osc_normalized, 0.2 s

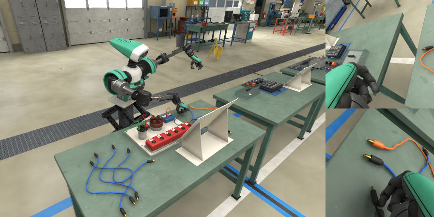R 466 143 14, 0 -1 -100, 53 85 -1, 0, tips 18 38 106, 19 56 108, 6 43 74, -10 40 66, -21 39 60. L 448 457 324, 1 -1 -100, -92 -39 0, 16, tips 18 -25 106, 17 -68 108, 6 -44 74, -10 -40 66, -21 -39 60. Base. Camera 1053 -1311 917, -41 77 -48, 87 49 4

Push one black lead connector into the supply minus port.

[0.000, 0.000, 0.000, 0.000, 0.000, 0.000, 1.00, 0.001, -0.026, 0.002, -0.003, 0.024, -0.007, 0.000, 0.000, 0.000, 0.000, 0.000, 0.000, 0.000, 0.000, 0.000, 0.000, 0.000, 0.000, 0.000, 0.000, 0.000, 0.67, 0.000, 0.000, 0.000, 0.000, 0.000, 0.000, 0.000, 0.000, 0.000, 0.000, 0.000, 0.000, 0.000, 0.000, 0.000, 0.000, 0.000, 0.000]
